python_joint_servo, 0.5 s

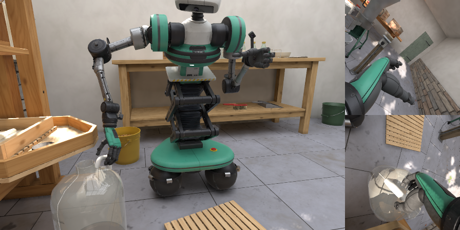R joints 14 78 -43 96 42 -28 -28, 378 -487 408, 4 -61 -79, 48 71 -52, 50, tips 15 15 125, 21 79 125, 4 79 125, -12 80 122, -27 82 109. L joints 4 6 -6 141 27 -34 68, 533 86 833, 51 -86 -4, -86 -51 -4, 96, tips 15 12 123, 21 -106 124, 4 -106 125, -13 -107 122, -28 -104 102. Torso joints 70. Camera 1226 -312 792, -96 15 -24, 16 99 -2
right.servo_j([0.244, 1.359, -0.750, 1.684, 0.727, -0.485, -0.483])
right.gripper.move(0.050)
right.move_thumb(0.015, 0.015, 0.125)
right.move_index(0.021, 0.079, 0.125)
right.move_middle(0.004, 0.079, 0.125)
right.move_ring(-0.012, 0.080, 0.122)
right.move_little(-0.027, 0.082, 0.109)
left.servo_j([0.070, 0.098, -0.104, 2.468, 0.463, -0.600, 1.186])
left.gripper.move(0.096)
left.move_thumb(0.015, 0.012, 0.123)
left.move_index(0.021, -0.106, 0.124)
left.move_middle(0.004, -0.106, 0.125)
left.move_ring(-0.013, -0.107, 0.122)
left.move_little(-0.028, -0.104, 0.102)
torso.move(0.070)

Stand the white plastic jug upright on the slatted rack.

right.servo_j([0.263, 1.322, -0.766, 1.615, 0.761, -0.458, -0.548])
right.move_ring(-0.012, 0.079, 0.122)
